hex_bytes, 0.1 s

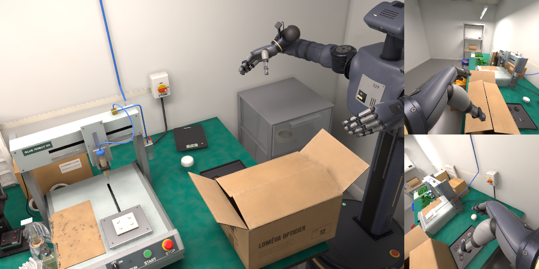R 167 692 1422, -38 61 -70, -83 11 55, 96, tips 15 -12 123, 21 106 124, 4 106 125, -13 107 122, -28 104 102. L 433 666 964, -63 68 38, 71 30 64, 96, tips 15 12 123, 21 -106 124, 4 -106 125, -13 -107 122, -28 -104 102. Camera 1939, -4 58 82, 100 7 0

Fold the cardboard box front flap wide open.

8008008008008008000008008008008008008008008008008008008008008008008067AB8597EC7DD809000800800800800800800800800800800800800800800800
